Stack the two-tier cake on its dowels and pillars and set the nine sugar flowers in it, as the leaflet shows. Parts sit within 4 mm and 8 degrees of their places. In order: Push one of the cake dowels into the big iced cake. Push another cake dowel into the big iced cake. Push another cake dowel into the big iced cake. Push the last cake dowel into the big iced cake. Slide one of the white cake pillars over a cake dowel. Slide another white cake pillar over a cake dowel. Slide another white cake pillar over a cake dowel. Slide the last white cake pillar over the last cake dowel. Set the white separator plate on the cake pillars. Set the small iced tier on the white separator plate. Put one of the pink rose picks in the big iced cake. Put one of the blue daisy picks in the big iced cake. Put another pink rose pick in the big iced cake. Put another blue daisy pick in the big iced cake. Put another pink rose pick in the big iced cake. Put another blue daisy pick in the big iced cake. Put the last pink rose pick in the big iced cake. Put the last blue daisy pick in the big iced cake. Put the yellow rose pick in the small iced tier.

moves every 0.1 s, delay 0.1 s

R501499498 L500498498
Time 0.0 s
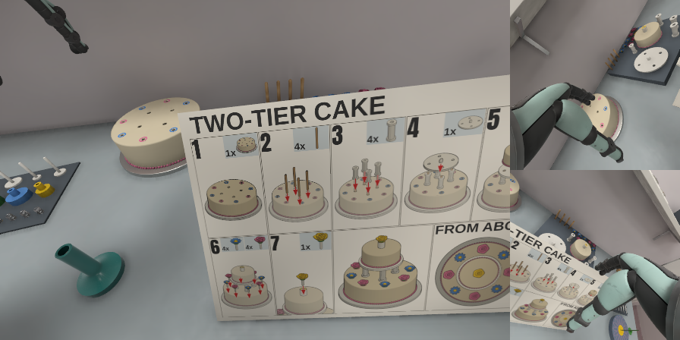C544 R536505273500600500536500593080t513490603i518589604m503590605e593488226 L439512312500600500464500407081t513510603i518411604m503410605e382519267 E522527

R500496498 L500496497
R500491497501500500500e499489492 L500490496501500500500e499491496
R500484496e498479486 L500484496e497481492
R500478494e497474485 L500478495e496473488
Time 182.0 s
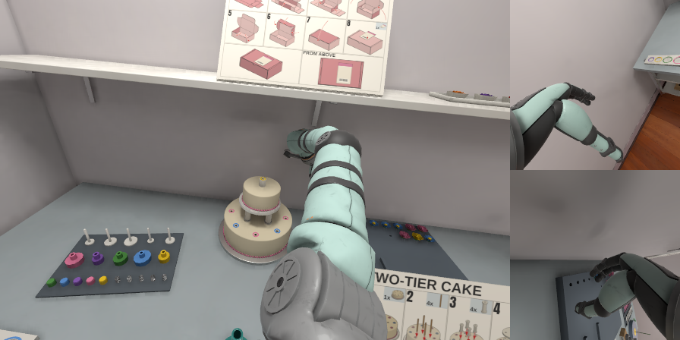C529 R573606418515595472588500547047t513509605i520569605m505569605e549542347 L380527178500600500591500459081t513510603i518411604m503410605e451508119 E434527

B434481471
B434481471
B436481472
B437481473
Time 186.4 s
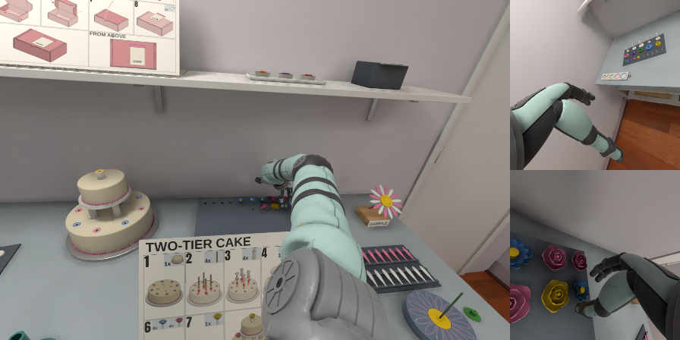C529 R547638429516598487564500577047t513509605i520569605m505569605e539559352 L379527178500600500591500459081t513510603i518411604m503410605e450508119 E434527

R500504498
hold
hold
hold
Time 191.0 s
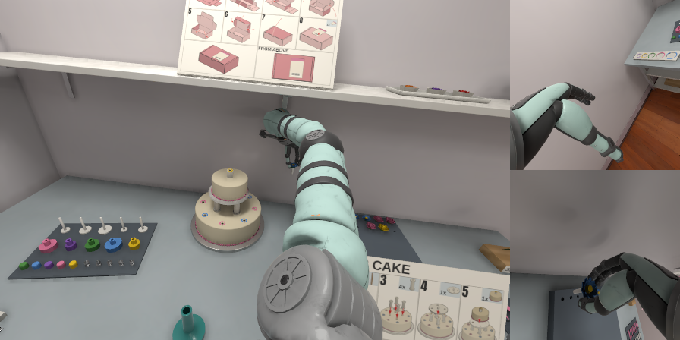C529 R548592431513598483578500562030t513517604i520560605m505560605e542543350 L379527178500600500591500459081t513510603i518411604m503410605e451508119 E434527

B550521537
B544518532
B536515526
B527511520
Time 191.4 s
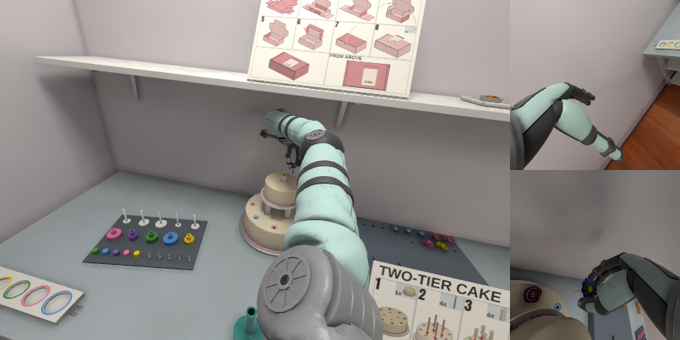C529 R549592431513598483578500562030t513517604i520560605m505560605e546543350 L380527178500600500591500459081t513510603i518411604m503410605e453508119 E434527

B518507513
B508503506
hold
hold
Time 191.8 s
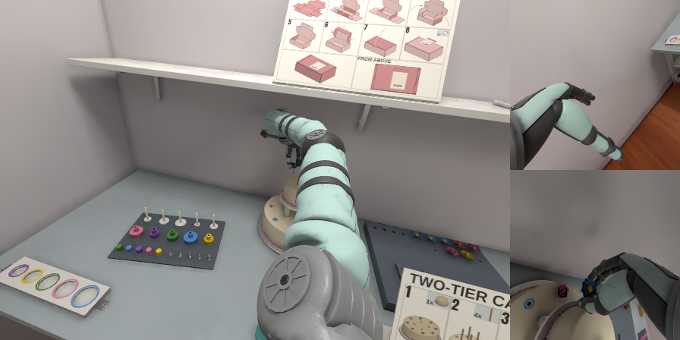C529 R549592431513598484578500562030t513517604i520560605m505560605e543543350 L380527178500600500591500459081t513510603i518411604m503410605e451508119 E434527

hold
hold
hold
hold
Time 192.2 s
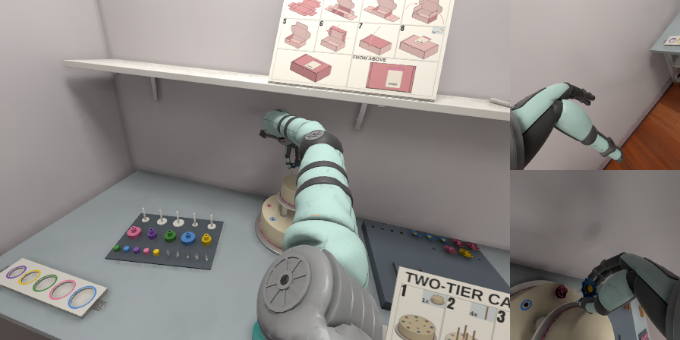C529 R547593431513598483578500562030t513517604i520560605m505560605e540543350 L379527178500600500591500459081t513510603i518411604m503410605e449508119 E434527

hold
hold
hold
R495511497
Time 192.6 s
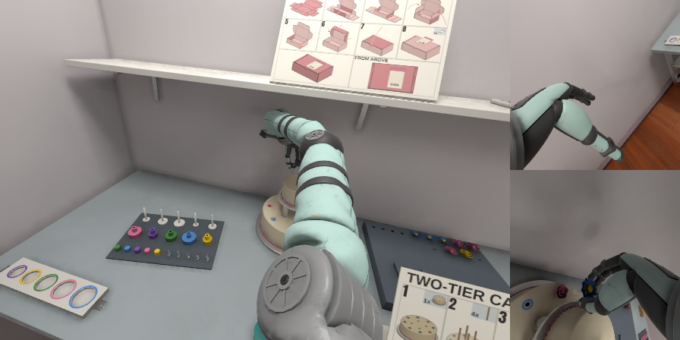C529 R548592431513598484578500562030t513517604i520560605m505560605e541543350 L379527178500600500591500459081t513510603i518411604m503410605e450508119 E434527

R487525495
R484532493
R484534493
R490531495500501500500
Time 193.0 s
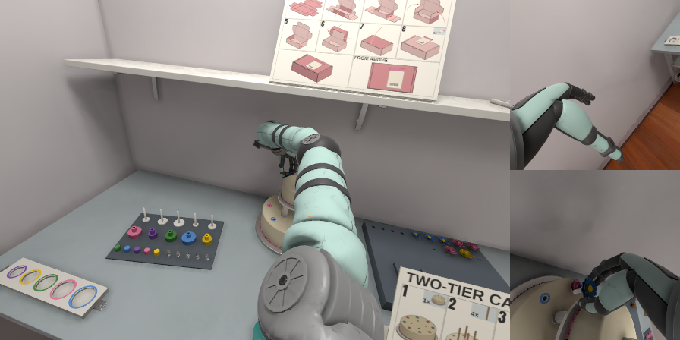C529 R542604429513598484578500562030t513517604i520560605m505560605e540546351 L379527178500600500591500459081t513510603i518411604m503410605e450508119 E434527

R496524497
R499512498
R500502498
hold
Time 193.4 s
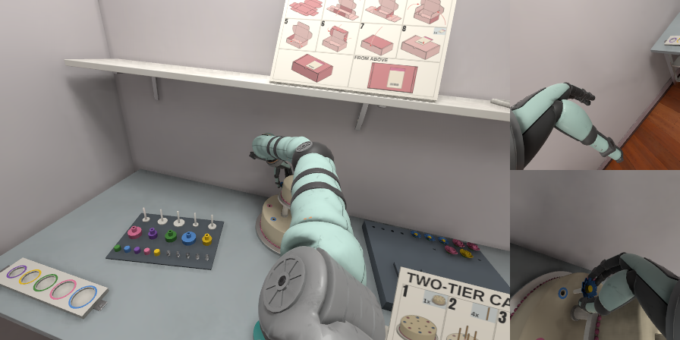C529 R540614428513598483579500561030t513517604i520560605m505560605e538550352 L379527178500600500591500459081t513510603i518411604m503410605e450508119 E434527

hold
hold
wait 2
R500498500
hold
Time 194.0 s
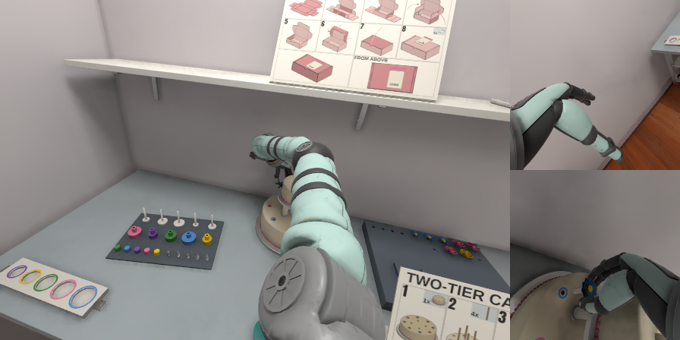C529 R540613429513598483579500561030t513517604i520560605m505560605e538551352 L379527178500600500591500459081t513510603i518411604m503410605e450508119 E434527

R501498499
hold
hold
R498505499
R497512499
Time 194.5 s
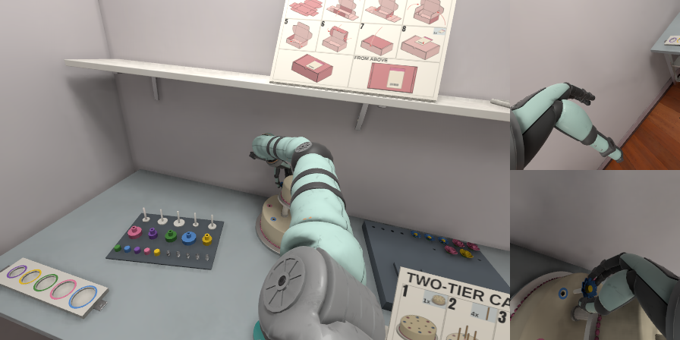C529 R540613429513598483579500561030t513517604i520560605m505560605e538551352 L379527178500600500591500459081t513510603i518411604m503410605e450508119 E434527

R498512499
R499508499
R500506499
R500506499
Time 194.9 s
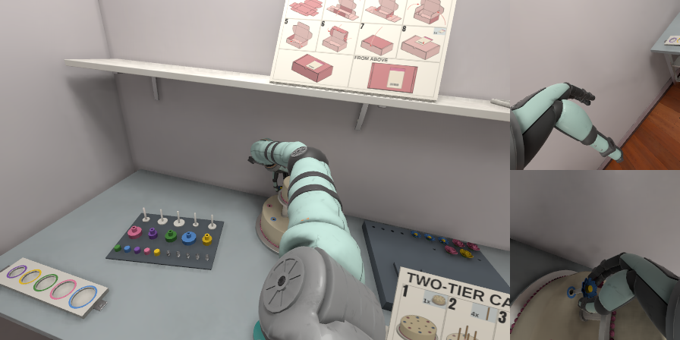C529 R539619429513598483579500561030t513517604i520560605m505560605e536555353 L379527178500600500591500459081t513510603i518411604m503410605e450508119 E434527

R501509498
R502512497
R501512498
R500510499
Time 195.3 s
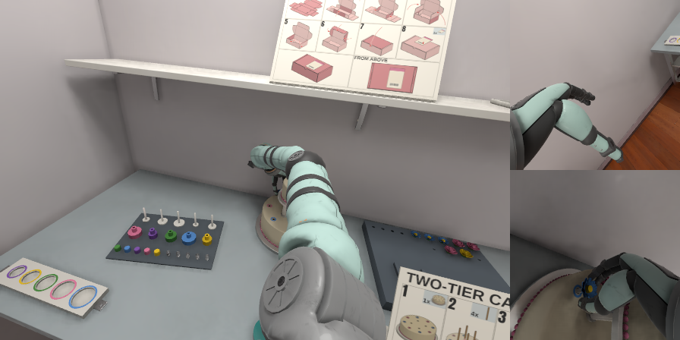C529 R539625429513598483579500561030t513517604i520560605m505560605e535558353 L379527178500600500591500459081t513510603i518411604m503410605e450508119 E434527

R501505499
hold
hold
hold
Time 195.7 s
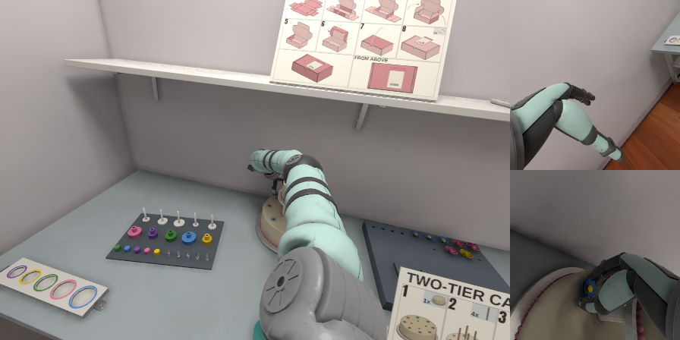C529 R539627429513598483579500561030t513517604i520560605m505560605e535559353 L379527178500600500591500459081t513510603i518411604m503410605e450508119 E434527

Rt500501500m500499500
Rt500499500i500501500m500501500
Rt500498500i500502500m500502500
Rt500498500i500503500m500503500
Rt500497500i500503500m500503500
Rt500494500i500507500m500507500
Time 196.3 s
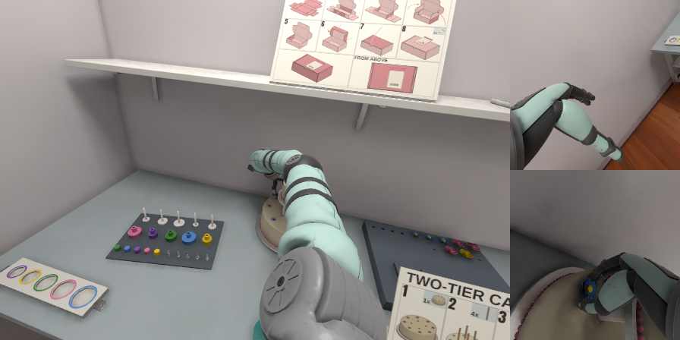C529 R539627429513598483579500561034t513515604i520562605m505562605e535559353 L379527178500600500591500459081t513510603i518411604m503410605e450508119 E434527

Ri500508500
Ri500508500m500505500
Ri500503500
R501496498
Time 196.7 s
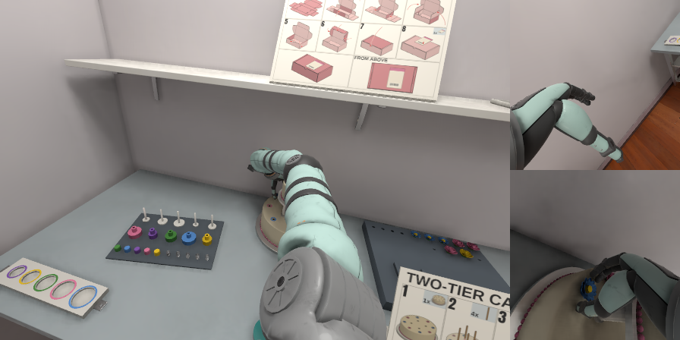C529 R539627429513598483579500561046t512510604i520569605m506568605e535559353 L379527178500600500591500459081t513510603i518411604m503410605e450508119 E434527

R501485498i500499500
R500471499i500499500
R500460499i500499500
R501454498
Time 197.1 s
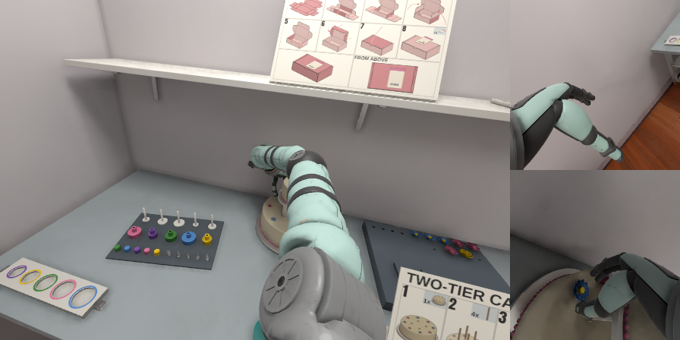C529 R539621429513598483579500562047t512510604i520570605m506569605e537555353 L379527178500600500591500459081t513510603i518411604m503410605e450508119 E434527

R501451498
R500450499
R501454499
R501462498
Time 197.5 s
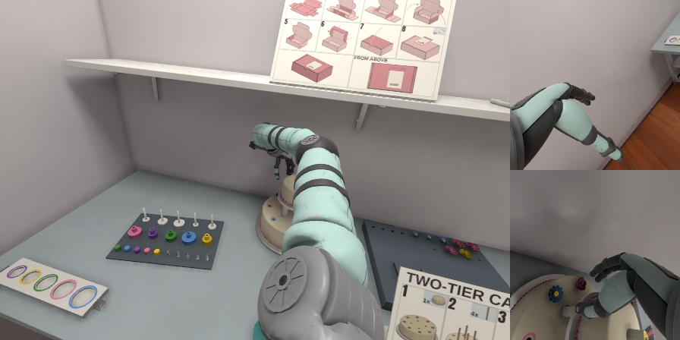C529 R539601429513598484579500562047t512509604i520569605m506569605e540546351 L379527178500600500591500459081t513510603i518411604m503410605e450508119 E434527

R501478498
R501492499
hold
hold
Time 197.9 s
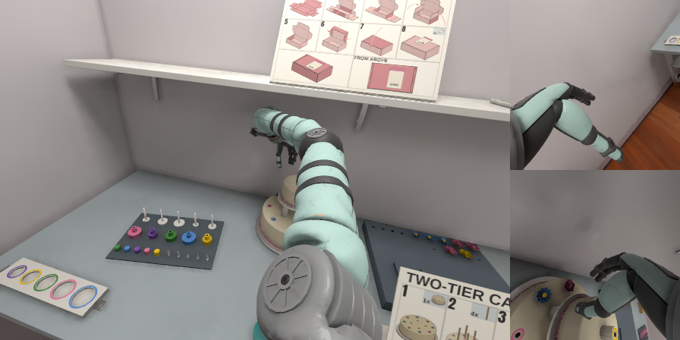C529 R539591429513598483579500561047t512509604i520569605m506569605e540543351 L379527178500600500591500459081t513510603i518411604m503410605e450508119 E434527

hold
hold
B498499499
B492497497
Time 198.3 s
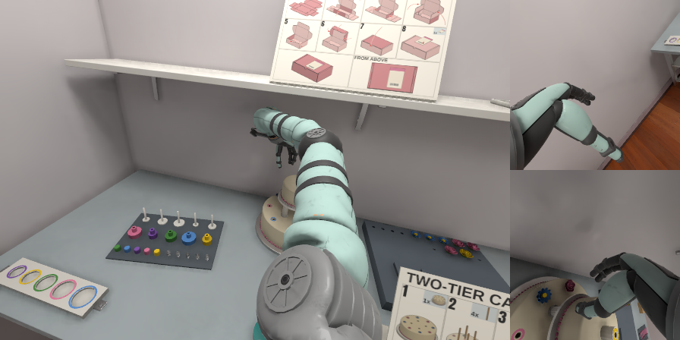C529 R539591429513598483579500561047t512509604i520569605m506569605e540543350 L379527178500600500591500459081t513510603i518411604m503410605e450508119 E434527

B484495493
B475492490
B467489486
B460486483
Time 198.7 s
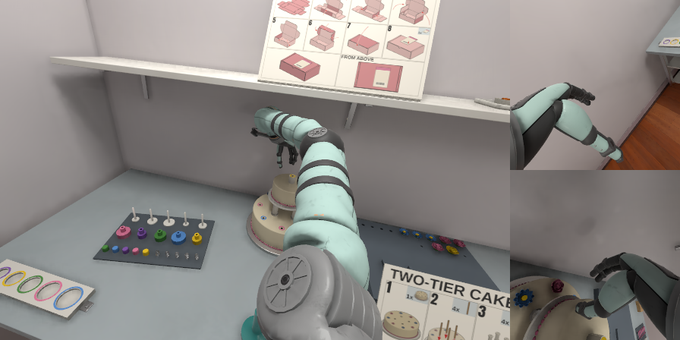C529 R540590428513598483579500561047t512509604i520569605m506569605e540542350 L380527178500600500591500459081t513510603i518411604m503410605e451508118 E434527

B453484481
B448482479
B443481476
B440480474
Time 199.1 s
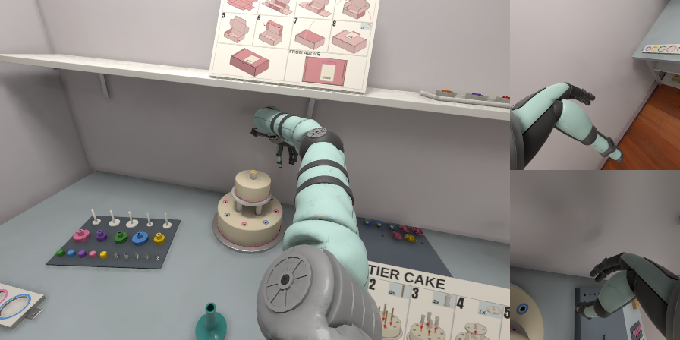C529 R540591428513598483579500561047t512509604i520569605m506569605e537542351 L380527178500600500591500459081t513510603i518411604m503410605e448508118 E434527

B437479474
B436479473
B435479473
B436479474
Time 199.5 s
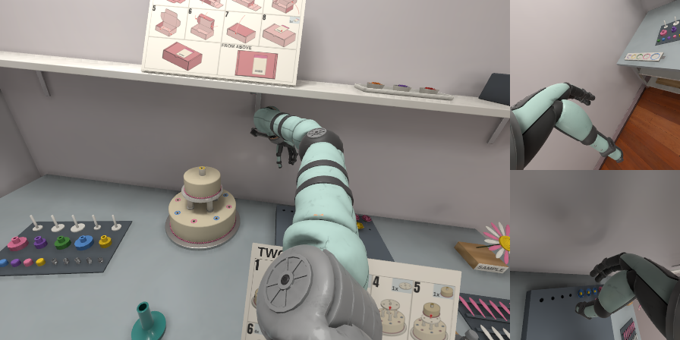C529 R539591428513598483579500561047t512509604i520569605m506569605e535542351 L380527178500600500591500459081t513510603i518411604m503410605e447508118 E434527

B439480475
B443481476
B447482477
B452484480
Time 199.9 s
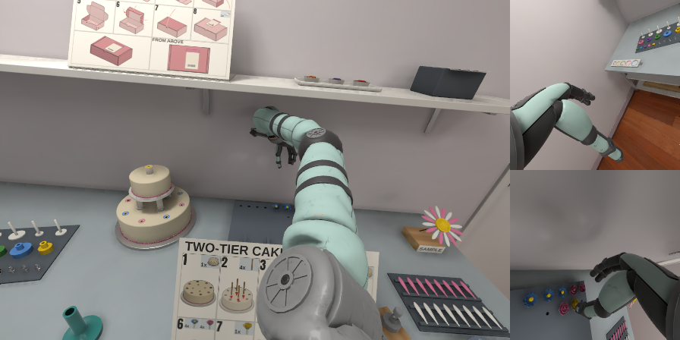C529 R539591428513598483579500561047t512509604i520569605m506569605e535543351 L379527178500600500591500459081t513510603i518411604m503410605e447508119 E434527

B459487483
B466489486
B474491489
B482493492
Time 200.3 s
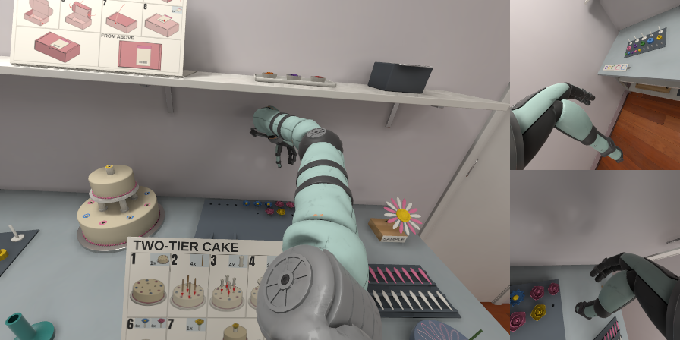C529 R538591428513598484579500561047t512509604i520569605m506569605e537542351 L379527178499600500591500459081t513510603i518411604m503410605e447508119 E434527

B491497496
hold
hold
hold
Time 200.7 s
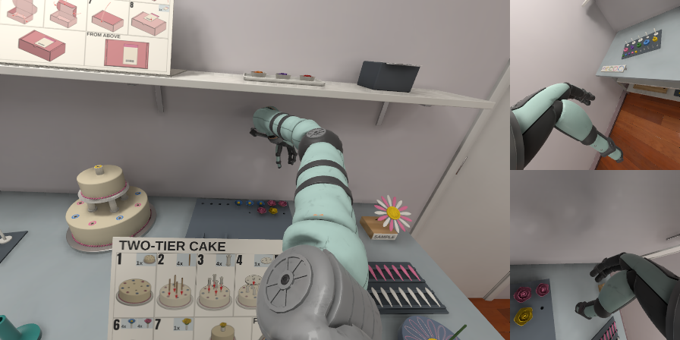C529 R539591428513598483579500561047t512509604i520569605m506569605e539543350 L379527178500600500591500459081t513510603i518411604m503410605e449508119 E434527

hold
hold
hold
hold
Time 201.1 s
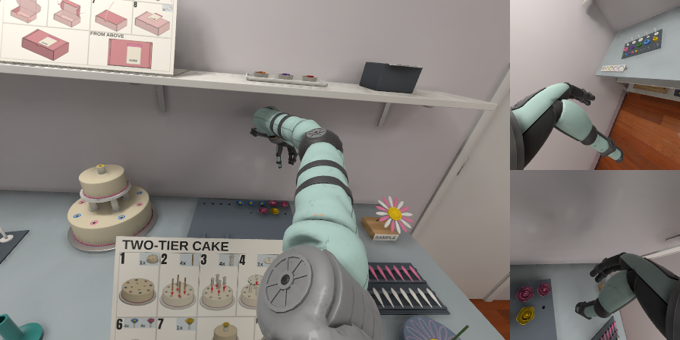C529 R539591429513598483579500561047t512509604i520569605m506569605e540543350 L379527178500600500591500459081t513510603i518411604m503410605e450508119 E434527

hold
hold
R502510500500498500500
R505522501500495500500
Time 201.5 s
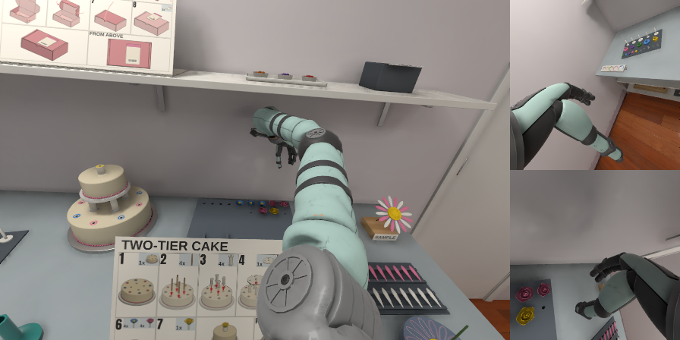C529 R539591429513598483579500562047t512509604i520569605m506569605e540543350 L379527178500600500591500459081t513510603i518411604m503410605e450508119 E434527

R507531502500493500500
R507537503500491500500
R507541504501491501500
R507541504501491501500
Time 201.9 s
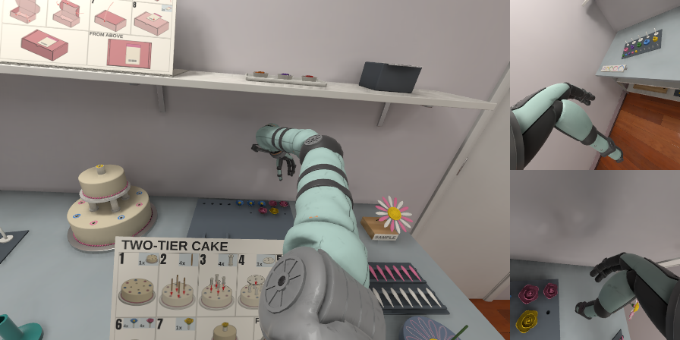C529 R542610431515598485570500572047t512509604i520569605m506569605e542548351 L379527178500600500591500459081t513510603i518411604m503410605e450508119 E434527

R506537503500491500500
R505532502500493500500
R504526501501495500500
R503520500
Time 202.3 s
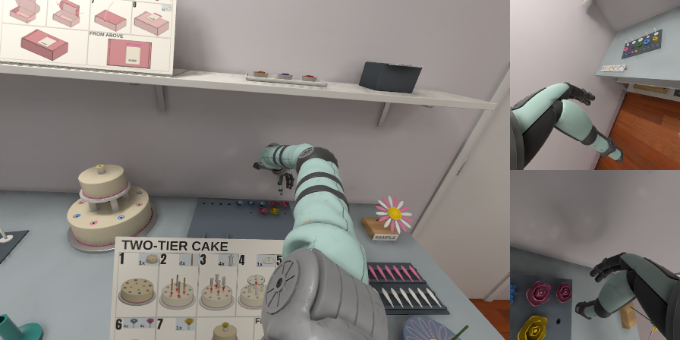C529 R544624432517598486562500578047t512509604i520569605m506569605e541553352 L379527178500600500591500459081t513510603i518411604m503410605e450508119 E434527

R501510499
R501501499
hold
hold
R500505498500499500500
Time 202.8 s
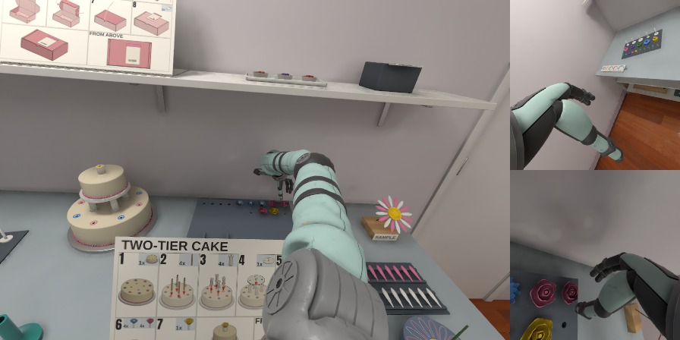C529 R545628432517598487561500579047t512509604i520569605m506569605e540557352 L379527178500600500591500459081t513510603i518411604m503410605e450508119 E434527

R500513498
R501518499
R501519499
R501516499
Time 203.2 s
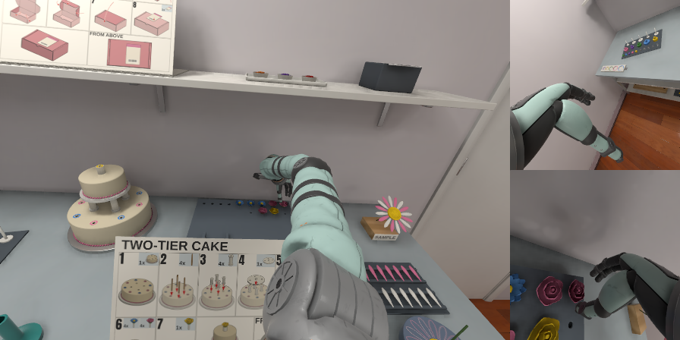C529 R545635432517598487561500580047t512509604i520569605m506569605e539563352 L379527178500600500591500459081t513510603i518411604m503410605e450508119 E434527

R501511499
R500505498500500501500
hold
hold
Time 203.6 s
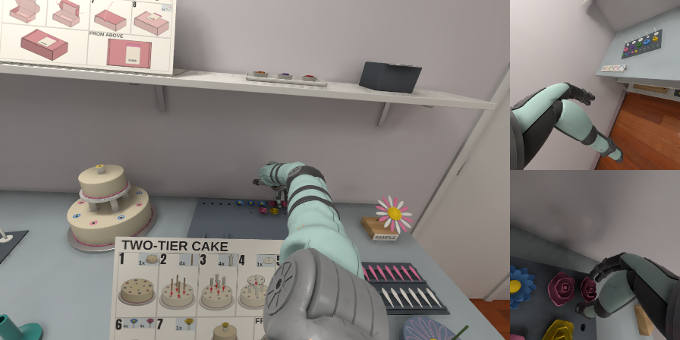C529 R545640432516598487561500580047t512509604i520569605m506569605e538566352 L379527178500600500591500459081t513510603i518411604m503410605e450508119 E434527

hold
Rt500503500i500497500m500497500
Rt500506500i500495500m500495500
Ri500495500m500495500
Ri500495500m500495500
Rt500504500i500495500m500495500
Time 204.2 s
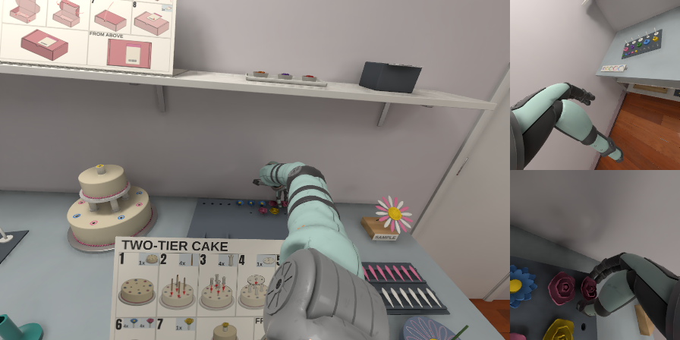C529 R545640432516598487561501580039t513514604i520565605m506565605e538566352 L379527178500600500591500459081t513510603i518411604m503410605e450508119 E434527

Ri500495500m500495500
Rt500503500i500495500m500495500
Rt500499500i500495500m499500500
Ri500495500m500501500
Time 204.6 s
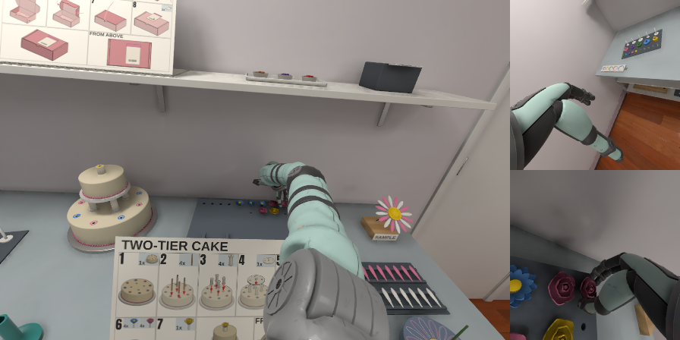C529 R545640432516598487561501580031t513516604i520560605m505560605e538566352 L379527178500600500591500459081t513510603i518411604m503410605e450508119 E434527

Rt500502500i500499500m500498500
R500496499t500504500
R500484499
R501472499m500498499
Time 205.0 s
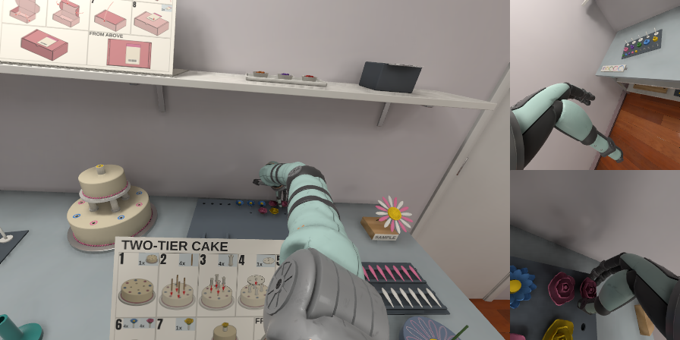C529 R545640432516598487561501580030t513516604i520558606m505560606e538565352 L379527178500600500591500459081t513510603i518411604m503410605e450508119 E434527

R501465498500498500500
R500462498500496500500
R498457498500493500500
R495454496500490500500
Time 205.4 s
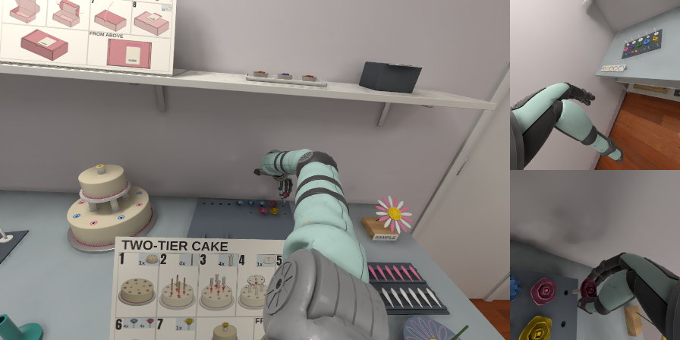C529 R544624432517598488557500582030t513516605i520558606m505559605e544551351 L379527178500600500591500459081t513510603i518411604m503410605e450508119 E434527

R482460490500488500500
R468470483500488500500
R460482479499488500500
R456492478499487500500
